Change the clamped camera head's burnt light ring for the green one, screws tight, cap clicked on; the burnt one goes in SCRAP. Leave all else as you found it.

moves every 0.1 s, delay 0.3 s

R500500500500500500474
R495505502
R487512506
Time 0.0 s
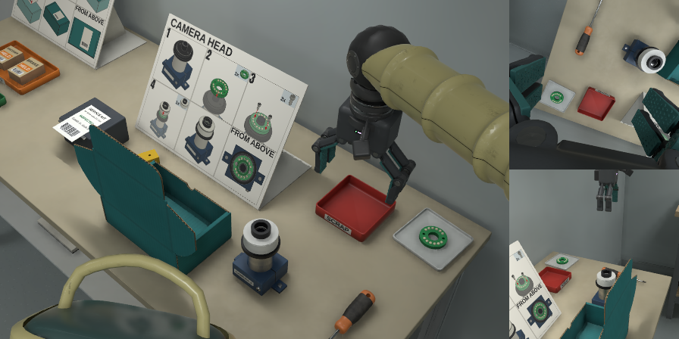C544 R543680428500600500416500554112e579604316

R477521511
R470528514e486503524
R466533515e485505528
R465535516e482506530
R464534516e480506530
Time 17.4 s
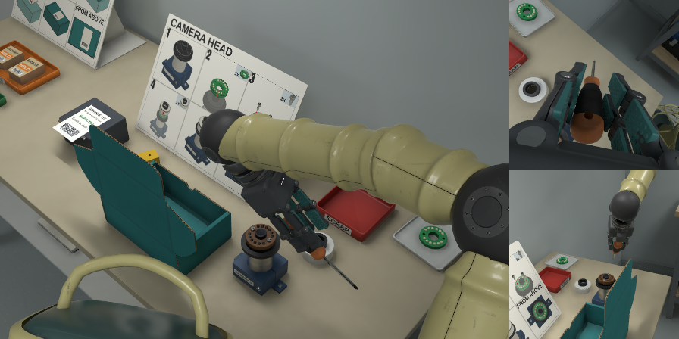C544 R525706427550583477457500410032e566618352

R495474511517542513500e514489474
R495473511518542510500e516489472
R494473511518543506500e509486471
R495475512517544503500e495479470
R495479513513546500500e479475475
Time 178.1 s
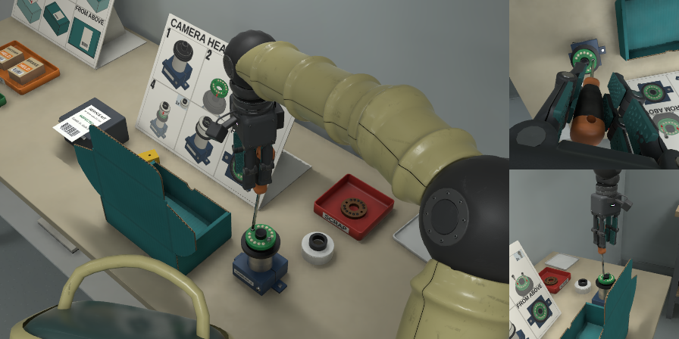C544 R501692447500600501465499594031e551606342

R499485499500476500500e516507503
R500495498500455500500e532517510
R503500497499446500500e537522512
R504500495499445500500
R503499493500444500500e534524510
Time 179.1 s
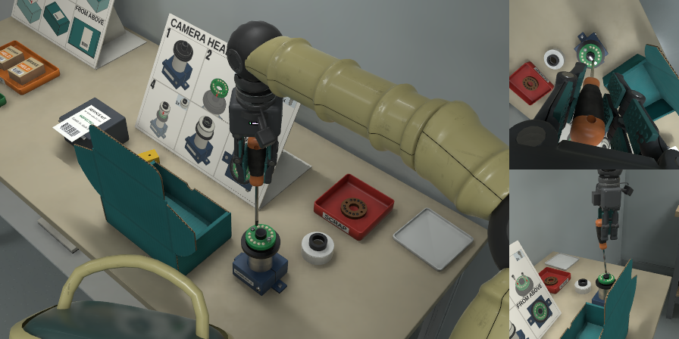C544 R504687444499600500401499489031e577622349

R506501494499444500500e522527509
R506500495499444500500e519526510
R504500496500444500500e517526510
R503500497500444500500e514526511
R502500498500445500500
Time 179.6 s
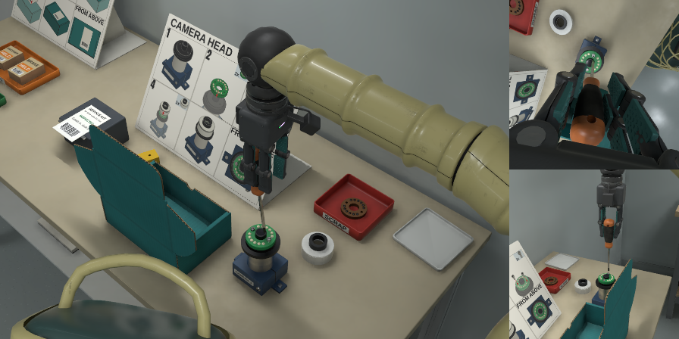C544 R507687440500600500461500408031e590636354

R501500499499446500500e509525512
R500500500499447500500
R500501501500448500500e506524512
R500503501500464500500
R500508500500486500500
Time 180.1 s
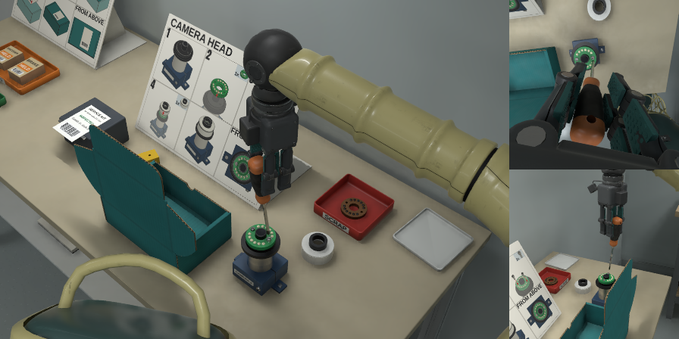C544 R509687439500600500559500419031e595649360

R499507499
hold
R500499500
hold
hold
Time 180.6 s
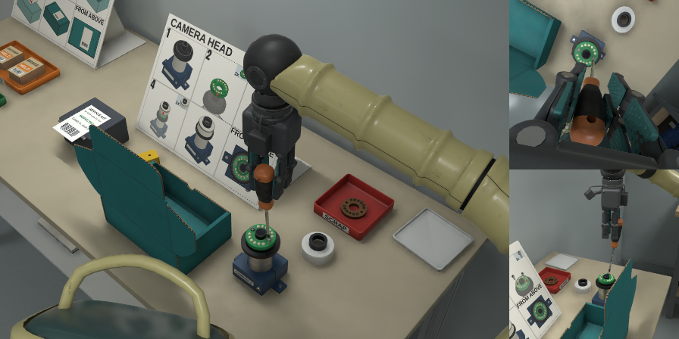C544 R509690439501600500587499450031e597654362

R500501501
R501502502
R501505502
R500507501
R500505500500499500500
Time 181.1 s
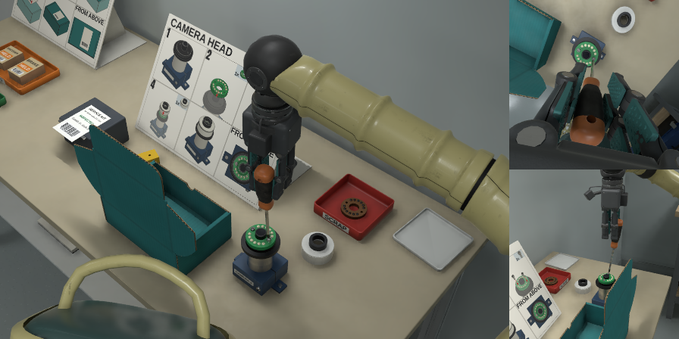C544 R509690440501600500586500450031e597655363

hold
hold
R500504499500523500500e500495497
R499504498500546500500e497485492
R498504498500555499500e494478489
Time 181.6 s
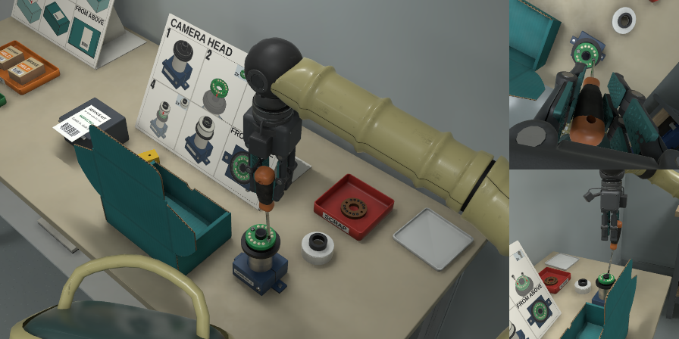C544 R509691440500600500587500451031e597655363

R498503499499556499500e492476489
R499503499498556499500
R500503499498556500500e489475489
R500502499499555499500e488477490
R500502500498555499500
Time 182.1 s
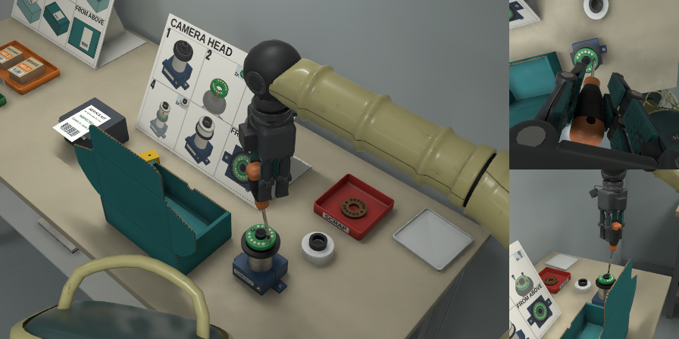C544 R508692439500600501511501401031e594644357

R499502500498556500500e483474489
R499503500498555499500
R500503500498555499500e481474489
R500503500498556500500
R500503500499556500500e478475488
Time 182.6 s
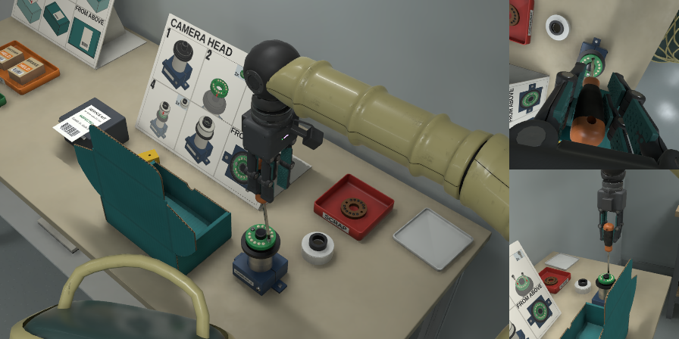C544 R508692440499600501421500439031e587630350

R500503500499556499500
R501503500498556499500e472475489
R501503500498556500500
R501503500499555500500e468476488
R501503500499555499500
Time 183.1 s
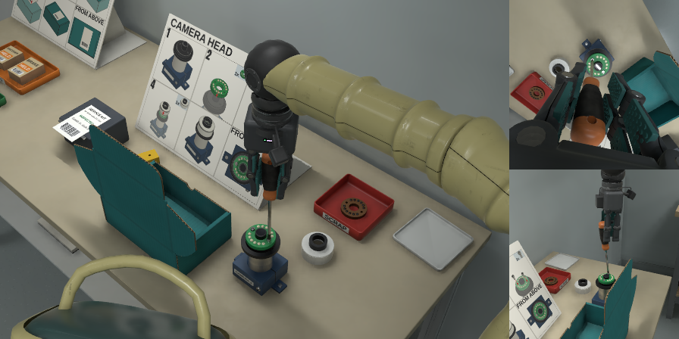C544 R508692440499600501407499536031e575616342

R501503500498555499500e462477489
R501503500498556499500
R502503499499556499500e458480489
R501502499499552499500
R501498499499533499500
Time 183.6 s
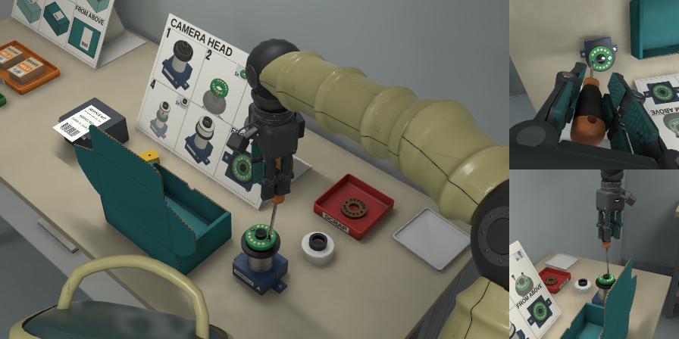C544 R509692440499600501482499598031e557603335

R500495500499508499500
R499494500500477499500e518506505
R499497500500453500500e539516511
R500500500499442500500
R499500500499441501500e543525516
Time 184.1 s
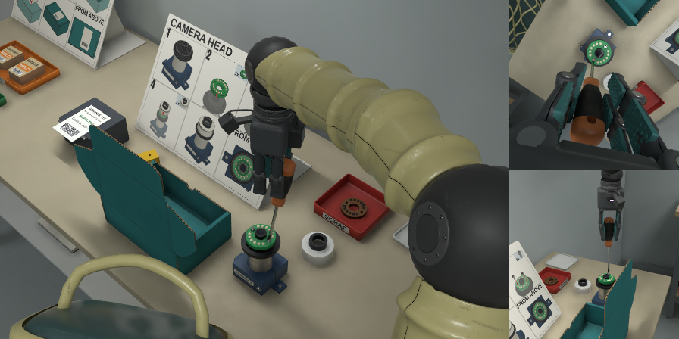C544 R508690440500600501516499599031e549599333

R497500499499440500500e542527517
R498501499500440500500
R498501499499440501500e534528516
R498499499499441501500e532530517
R499500499500442500500
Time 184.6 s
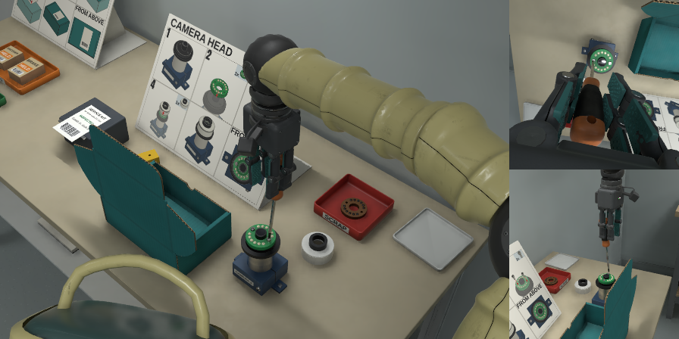C544 R508690440500600500419500559031e570612340

R500500499500442500500e524528515
R499500498500442500500
R500500499499443500500e520529516
R500500499499444500500
R500500499500444500500e516528515
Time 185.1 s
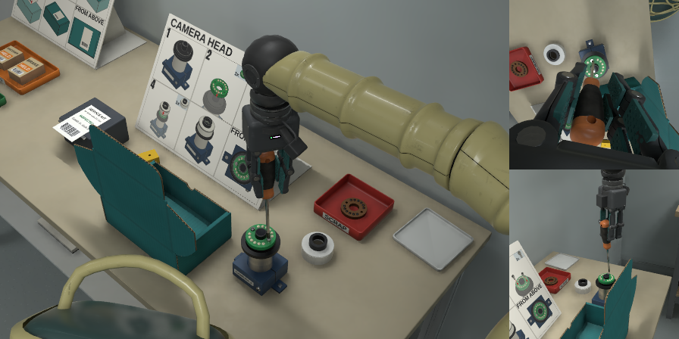C544 R508690440500600500411500455031e585627348

R500500499500444500500
R501500499500444500500e512527513
R500500500499445501500
R500500500499446501500e509526513
R500500500500446500500
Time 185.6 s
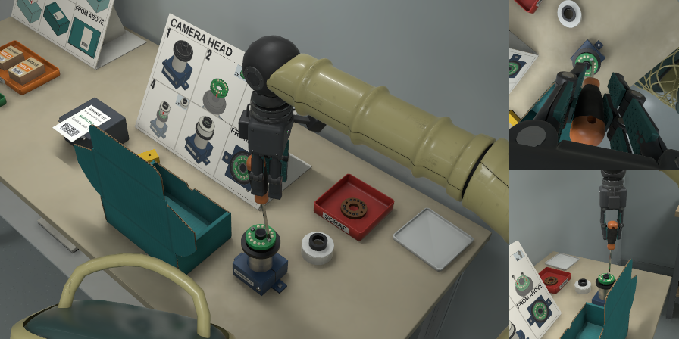C544 R509690439500600500495500400031e593642356

R500500500500446500500e507524512
R500499501500448500500
R501500501500455500500e501503501
R500500500500466500500
R499498499500482500500
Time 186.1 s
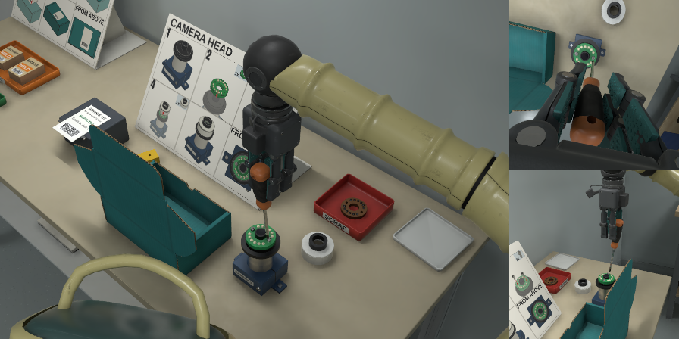C544 R509690439500600500582500442031e597654362

hold
hold
hold
hold
hold
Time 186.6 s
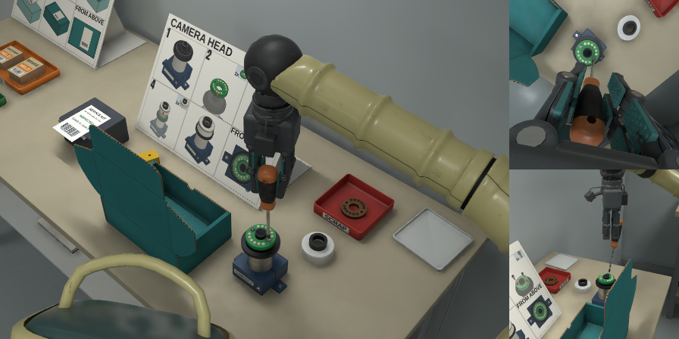C544 R509690440501600500595499470031e597654362

R500501501
R501503502
R501506501
R500507500
R500504500
hold
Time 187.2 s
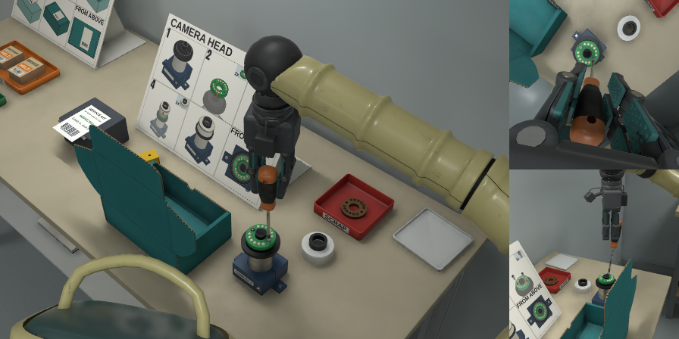C544 R509691440501600500595499470031e597654362

hold
R500503500500522500500
R500503499500545500500e496482491
R500503499500554499500
R500503500499555499500e492477489
